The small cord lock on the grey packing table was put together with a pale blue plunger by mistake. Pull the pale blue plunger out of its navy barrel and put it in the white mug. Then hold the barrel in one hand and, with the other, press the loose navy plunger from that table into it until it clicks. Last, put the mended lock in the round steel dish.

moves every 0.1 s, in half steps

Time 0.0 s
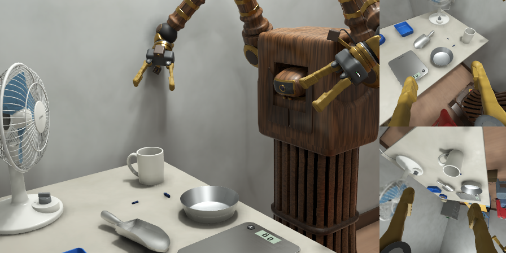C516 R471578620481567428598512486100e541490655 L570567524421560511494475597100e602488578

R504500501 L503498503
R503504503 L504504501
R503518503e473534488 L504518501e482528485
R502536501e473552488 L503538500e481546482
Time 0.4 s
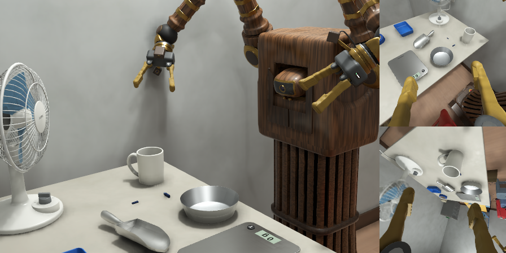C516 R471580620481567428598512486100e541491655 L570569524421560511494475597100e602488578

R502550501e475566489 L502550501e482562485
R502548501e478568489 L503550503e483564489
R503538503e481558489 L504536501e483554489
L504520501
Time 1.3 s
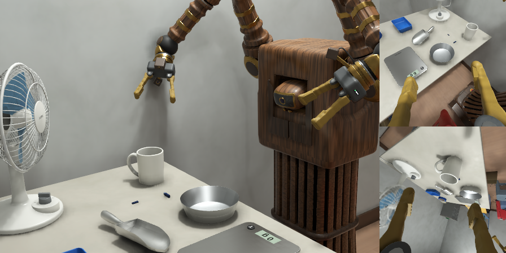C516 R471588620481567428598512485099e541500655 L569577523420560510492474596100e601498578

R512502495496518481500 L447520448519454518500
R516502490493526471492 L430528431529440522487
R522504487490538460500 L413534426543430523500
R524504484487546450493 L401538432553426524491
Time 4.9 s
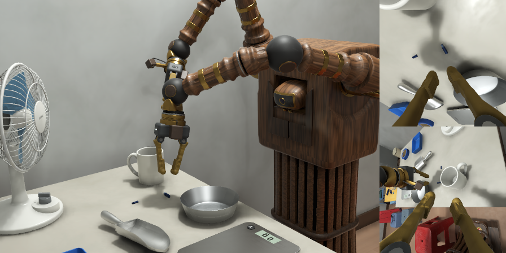C516 R482591612481567428484571569031e545497662 L484624554489597480592518535018e564546556

R502500501498504496500 L511512512535472483500
L511512512530478486500
L512518510521484491500
L512524508512492495500
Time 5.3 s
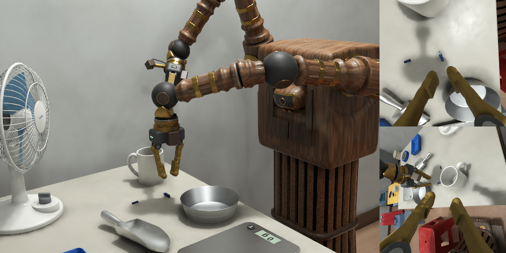C516 R481591612481566428487571569031e544497662 L484627555499600498586502550018e562556556

L513520503
hold
hold
L512498502
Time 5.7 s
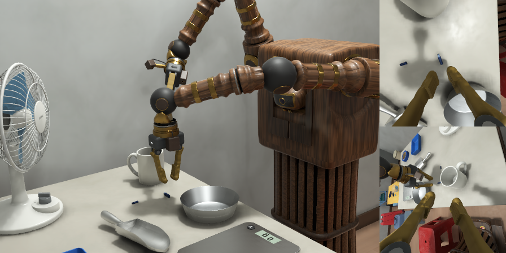C516 R481591612481566428487571569031e544497662 L484630555501600501586499551018e561558556

hold
hold
hold
R504498501
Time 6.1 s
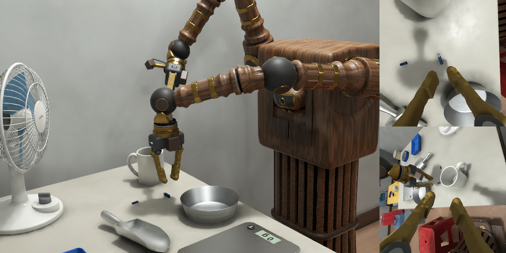C516 R481591612481566428487571569031e544497662 L484630555501600500586499551018e561558556

R506496502 L513496503
hold
hold
hold
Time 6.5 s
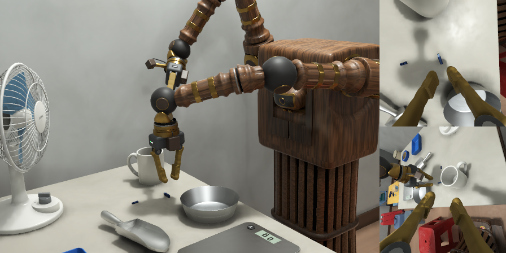C516 R482591612481566428487571569031e545497662 L484629555500600500586499551018e561558556

hold
L510512503499496502500
L510526503499494502500
L510546503499492502500
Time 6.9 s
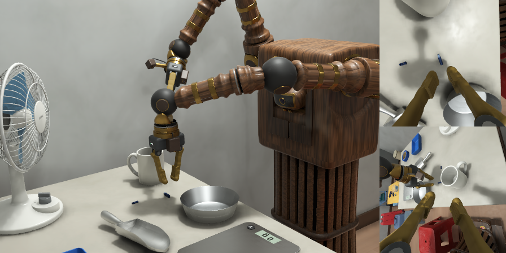C516 R482591612481566428487571569031e545497662 L484631555500600500585500553018e561559556

L509556502499490502500
L509558502
L510550503
L512536505500498500500
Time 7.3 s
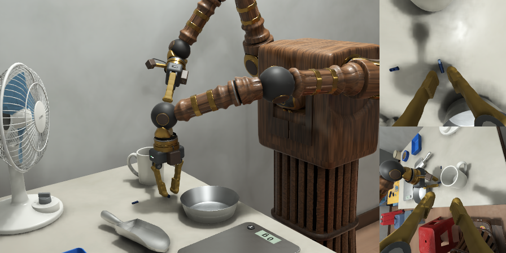C516 R482591612481566428487571569031e545497662 L484640555500600500583500556018e560565557

R503498503 L515520504
hold
hold
hold
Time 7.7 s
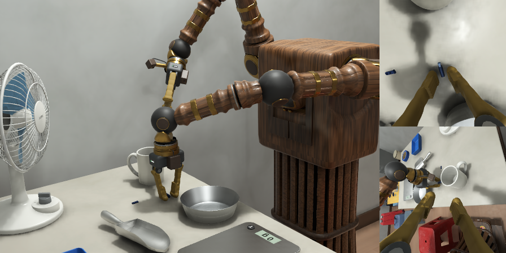C516 R482591612481566428487571569031e545497662 L484643555500600500583500556018e560567558

R508512496495494506497 L514504502500500500491
R516524490490488512494 L514504502500500500491
R527542481483482520500 L513504503498500499492
R532552475480476527500 L515502504
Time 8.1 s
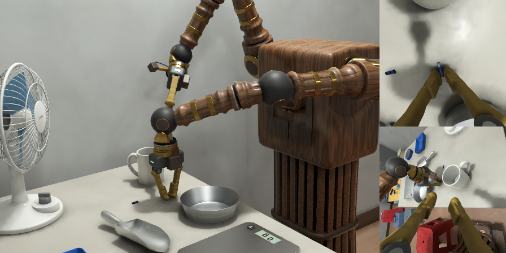C516 R483593611482563425481573566025e541498663 L484643555500600500583500557007e559568558

R536558473477474530500
R536560473476472532495
R537560471476472532500
R537560471476472532497 L515502504500500500495
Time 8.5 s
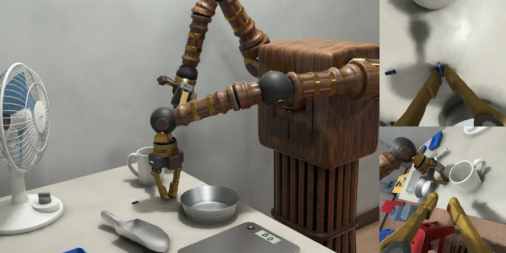C516 R489604606485548414457576550020e527506659 L483643555501600500582500557007e559568559

R539562473476472532500e408598448
R539562473476472532500 L516498506
R539564473474472533500 L521478510499500502500
R537568468476474532500 L527452515500500503500
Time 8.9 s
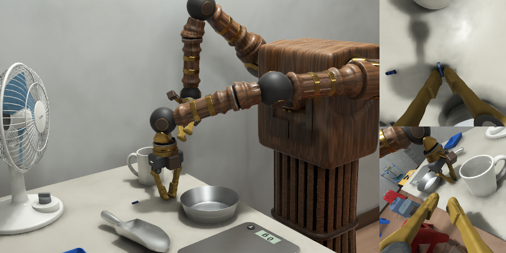C516 R495614601492533406437572531017e514521652 L484643555501600500582499557006e559567559

R532582462481478526500 L532422521499504510500
R526596454487484518497 L536408528500508516500
R515594455 L534426531498514524500e538420459
R509578461496496505500 L528454535498518533500e538436461
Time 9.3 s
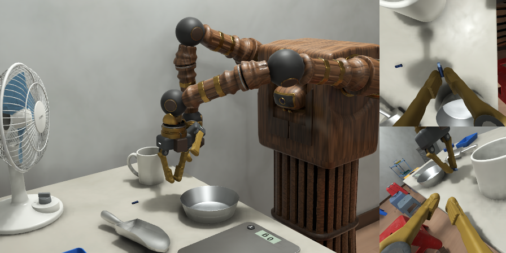C516 R499629593499524403426566517014e505540645 L488630559493600499584507554006e566551550

R505550475 L524478536499520538500e537452466
L522488537499522541500
L522492539499524541500
L522492539499524541500
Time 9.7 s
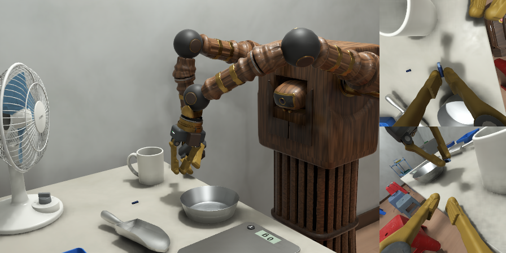C516 R500635590499523403426565516014e504547642 L491628565470596500586527543006e574539545

L522492539498524543500
L523492541499524541500
L526494540499522538500e506470518
L529498537498520533500e504494498
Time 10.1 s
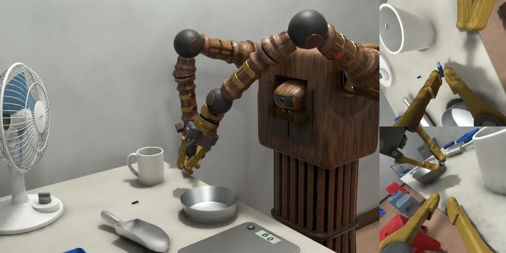C516 R500635590499523403426565516014e504546642 L494627570449586504582547531006e578528548

L524496536501520533500e511536449
L523496535502522535500e522580403
L521506534502522538500e524608394
L517528533499520538500
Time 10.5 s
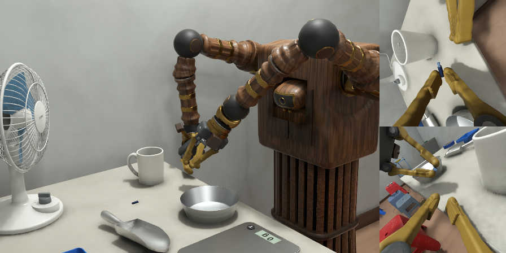C516 R500635590499523403426565516014e504546642 L497626576435575511575562522006e582536536

L512552526498516533500
L508566515
L506564508
L505552504
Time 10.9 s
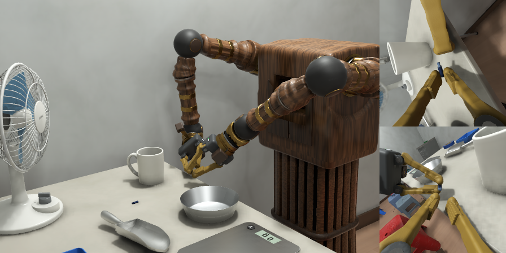C516 R500635590499523403426565517014e504546642 L498634579426565516567572517006e583556526

L503540503
L502532501
L502524501
hold
